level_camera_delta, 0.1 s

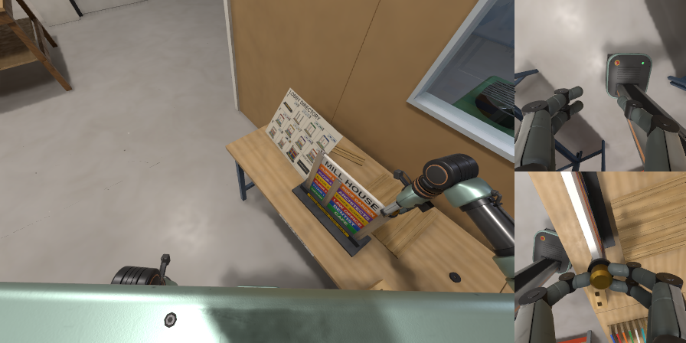R 432 616 254, 0 100 0, 94 0 35, 19, tips 0 -18 129, 12 18 131, -12 17 131. L -251 701 35, -3 100 0, 100 3 -6, 49, tips 0 34 146, 12 -32 146, -12 -32 146. Base. Camera 942, 0 83 55, 100 0 0

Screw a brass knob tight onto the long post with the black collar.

R499499500500518501485t500516491i500485492m500485492 L500500500500500500501t500500500i500500500m500500500 B500500500
